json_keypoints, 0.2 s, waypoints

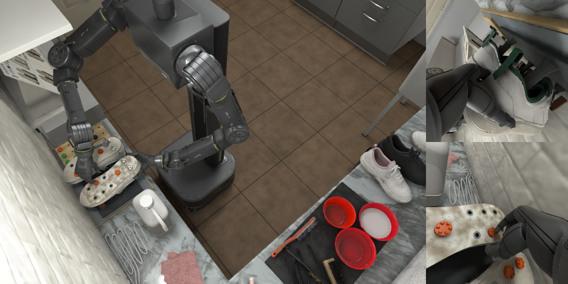R 512 67 182, -7 0 -100, 77 64 -5, 17, tips 13 18 104, 12 59 104, 5 37 62, -8 34 55, -18 33 50. L 393 96 126, 100 -1 6, 1 100 2, 68, tips 12 6 104, 18 -71 106, 4 -77 106, -10 -79 103, -22 -80 89. Base. Camera 463 710 1271, -32 -37 -87, -76 65 0
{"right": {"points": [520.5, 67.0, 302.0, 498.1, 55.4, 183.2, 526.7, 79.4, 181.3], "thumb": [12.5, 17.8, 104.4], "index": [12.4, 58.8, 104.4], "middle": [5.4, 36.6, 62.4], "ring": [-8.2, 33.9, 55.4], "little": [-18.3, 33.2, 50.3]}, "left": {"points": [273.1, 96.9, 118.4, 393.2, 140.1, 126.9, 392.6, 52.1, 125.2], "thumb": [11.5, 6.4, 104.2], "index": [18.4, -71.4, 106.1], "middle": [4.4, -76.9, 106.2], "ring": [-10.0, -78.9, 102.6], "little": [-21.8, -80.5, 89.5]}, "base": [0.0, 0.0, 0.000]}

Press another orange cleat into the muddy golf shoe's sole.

{"right": {"points": [519.4, 67.4, 290.2, 494.4, 53.7, 172.0, 523.7, 78.3, 169.2], "thumb": [12.6, 17.8, 104.4], "index": [12.5, 61.8, 105.4], "middle": [5.3, 36.5, 62.8], "ring": [-8.2, 34.2, 56.0], "little": [-18.1, 33.3, 50.4]}, "left": {"points": [274.3, 96.8, 118.5, 394.1, 133.1, 126.6, 394.0, 59.9, 125.8], "thumb": [10.4, -24.6, 106.3], "index": [16.7, -53.2, 103.8], "middle": [4.7, -61.7, 104.6], "ring": [-9.4, -74.1, 102.9], "little": [-22.7, -80.2, 89.6]}, "base": [-0.1, -0.1, 0.000]}
